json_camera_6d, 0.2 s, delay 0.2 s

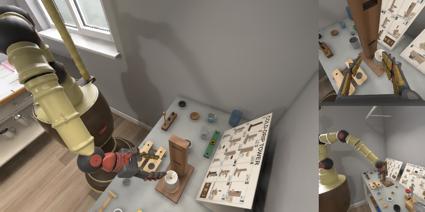R -9 252 670, 74 30 60, 27 69 -67, 67. Base. Camera 838, -8 -67 -74
{"arm": {"position": [-0.009, 0.252, 0.670], "rotation": [0.616, -0.660, -0.431, 0.267, 0.690, -0.673], "gripper": 0.067}, "base": [0.000, 0.000, 0.000]}

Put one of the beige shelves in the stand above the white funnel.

{"arm": {"position": [-0.052, 0.230, 0.703], "rotation": [0.520, -0.804, -0.290, 0.559, 0.577, -0.595], "gripper": 0.067}, "base": [0.000, 0.000, 0.000]}
